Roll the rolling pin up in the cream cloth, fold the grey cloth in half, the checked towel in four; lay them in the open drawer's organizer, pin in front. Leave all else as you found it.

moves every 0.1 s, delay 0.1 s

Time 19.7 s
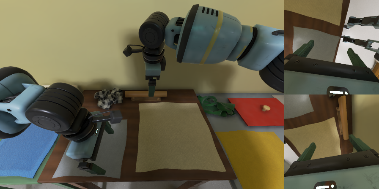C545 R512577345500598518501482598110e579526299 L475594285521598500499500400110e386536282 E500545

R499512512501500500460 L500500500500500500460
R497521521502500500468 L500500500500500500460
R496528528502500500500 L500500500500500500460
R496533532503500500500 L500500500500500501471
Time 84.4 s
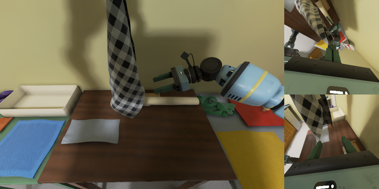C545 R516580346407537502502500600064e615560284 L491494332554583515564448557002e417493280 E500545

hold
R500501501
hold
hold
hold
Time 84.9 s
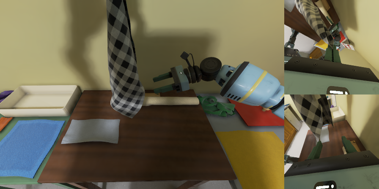C545 R516580346407537502503500600064e614560284 L491494332554583515564448557002e417493280 E500545

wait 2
R496500501500499500500
R491500501
R483500503500499500500
R476500504500498500500
R473501504
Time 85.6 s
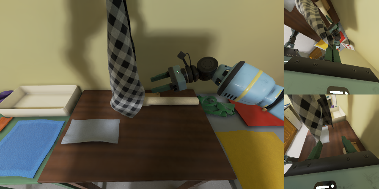C545 R512580347407537501501500600064e611561286 L491494332554583515564448557002e416493280 E500545

R472501505500498500500e478498513
R472501505500498500500
R471500505500498500500
R473500505
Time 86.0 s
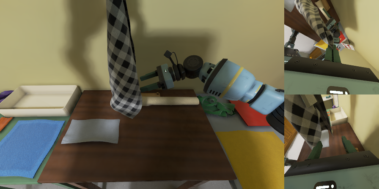C545 R500580349407537498498500600064e601560292 L491494332554583515564448557002e417493280 E500545

R475500504500499500500
R481501503500499500500
R488501502500499500500
R495500501
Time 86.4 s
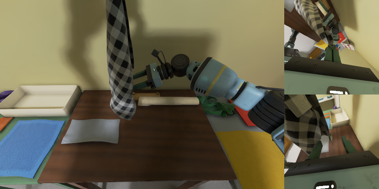C545 R489581351407537496496500600064e592561296 L491494332554583515564448557002e417493280 E500545

R498500500
hold
hold
R500500500500500500460
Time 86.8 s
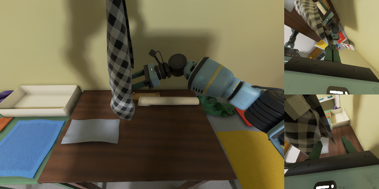C545 R488581351407537496495500600064e590561296 L491494332554583515564448557002e416493280 E500545

R500500500500500500460
R500500500500500500460
R500500500500500500460
R500500500500500500465
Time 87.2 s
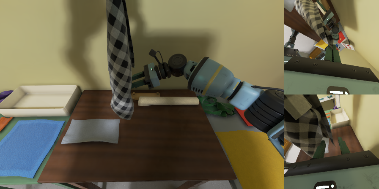C545 R488581351407537496495500600035e590561296 L491494332554583515564448557002e417493280 E500545

hold
hold
hold
hold
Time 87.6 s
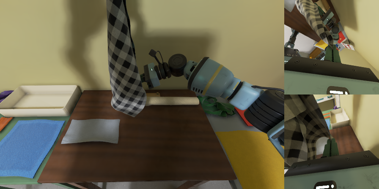C545 R488581351407537496495500600002e590561296 L491494332554583515564448557002e417493280 E500545

hold
R505499500500500498500 L500503500501503501500
R512497499500500496500e510489499 L501506500502506502500
R521495497501500494500e517484497 L502511500504511503500
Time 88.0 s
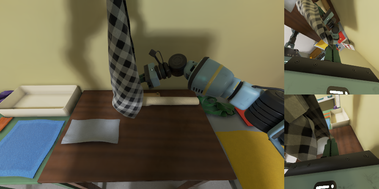C545 R489580351408539496496501600002e592559296 L491495332554583515566448554002e417494281 E500545

R528493496501500493500e522483494 L503516499506516504500
R536491495501501490500e526479492 L503521499508521504500
R540491494501501488500e528476490 L503524500509524505500
R542489494501500488500e526475489 L502524500510525506500
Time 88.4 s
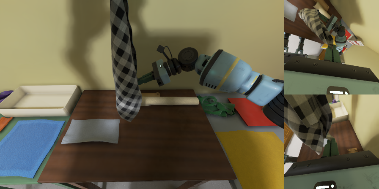C545 R500578349412548497497500600002e600553294 L492501332552585510578447535002e416497283 E500545

R543490493501500488500e525478487 L503524500510525506500
R544489494502501488500e524479486 L503524500510525506500
R543490494501501488500e521479486 L503525500509525506500
R543489494501500488500 L502524500509525506500
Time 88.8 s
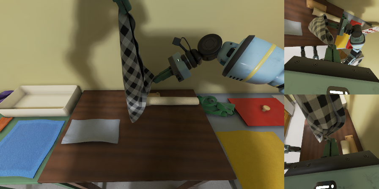C545 R519573347422563500498498600002e611543288 L494512333547588505588453496002e417502287 E500545

R543489494501500488500 L502524500510525505500
R543489494501501488500 L502525501510525505500
R543488494501501488500e516482484 L503524501510525506500
R544488494502501488500 L503524501510525506500
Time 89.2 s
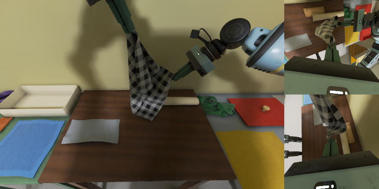C545 R537568344434575501498497600002e619537282 L494523333541591501583463457002e418508290 E500545

R544488494502500488500 L502524501510525506500
R544489494501500488500 L502524501510525506500e502509504
R543488494501501488500 L502524501509525506500e502508503
R543488494501501488500 L502524501509525505500e502508504
